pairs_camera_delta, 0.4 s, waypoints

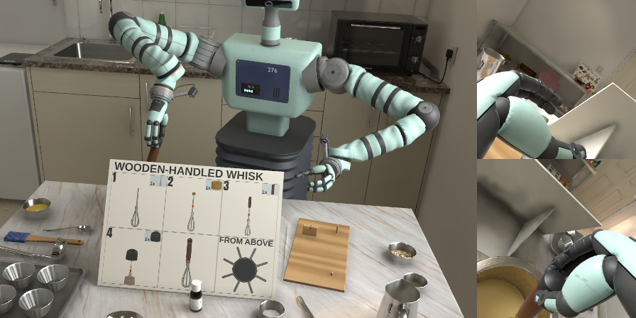R -220 -45 1345, -5 90 42, -31 39 -87, 18, tips 13 22 104, 18 53 105, 4 54 104. L 174 57 1299, -90 19 -39, -43 -35 83, 50, tips 13 -8 104, 18 -71 105, 4 -71 105. Base. Camera 1582, 5 -91 -42

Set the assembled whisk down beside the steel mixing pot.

R: position x=+42 y=+39 z=+2 rotation rx=+0.1 ry=+0.1 rz=-0.2 grip=-15 thumb thumb_x=+1 thumb_y=+13 thumb_z=-4 index index_x=+0 index_y=-6 index_z=-2 middle middle_x=+0 middle_y=-5 middle_z=-1 | L: position x=-1 y=+1 z=-1 rotation rx=+0.0 ry=+0.0 rz=+0.0 thumb thumb_x=+0 thumb_y=+0 thumb_z=+0 index index_x=+0 index_y=+0 index_z=+0 middle middle_x=+0 middle_y=+0 middle_z=+0 | base forward=+0 left=+0 turn_left=+0.0
